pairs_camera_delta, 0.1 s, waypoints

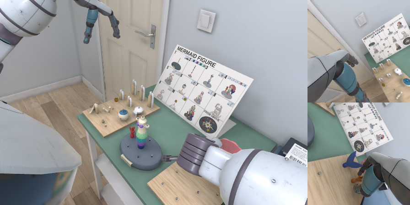R 208 226 662, 34 78 52, 40 -62 67, 18, tips 21 31 153, 23 85 154, 9 54 93. L -217 -278 803, -8 79 60, -74 36 -57, 119, tips 21 14 152, 30 -130 154, 6 -130 154. Camera 609, 8 -79 -60

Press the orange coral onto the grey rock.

R: position x=+0 y=+3 z=+2 grip=-1 thumb thumb_x=+0 thumb_y=+0 thumb_z=+0 index index_x=+0 index_y=+1 index_z=+0 middle middle_x=+0 middle_y=+0 middle_z=+0 | L: position x=+0 y=+0 z=+0
